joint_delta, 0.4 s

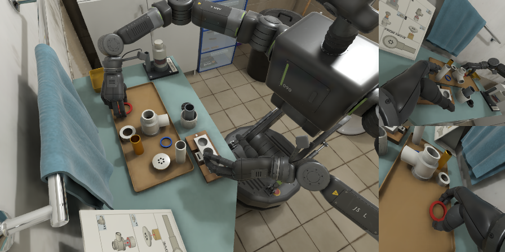R joints 115 59 -107 71 128 -59 -56, 615 -361 778, 0 0 -100, 54 84 0, 56, tips 15 9 125, 24 80 126, 6 79 125, -10 41 66, -21 39 59. L joints 82 58 -77 136 27 -31 130, 454 12 875, -2 -94 -34, -100 1 0, 96, tips 15 12 123, 21 -106 124, 4 -106 125, -13 -107 122, -28 -104 102. Torso joints 122. Base. Camera 714 182 1392, -35 -45 -82, -82 57 4

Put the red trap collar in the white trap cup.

R507500501500497492506483t500508500i500496500m500498500r500500495l501501496 L500500500500500500500500 B500500500
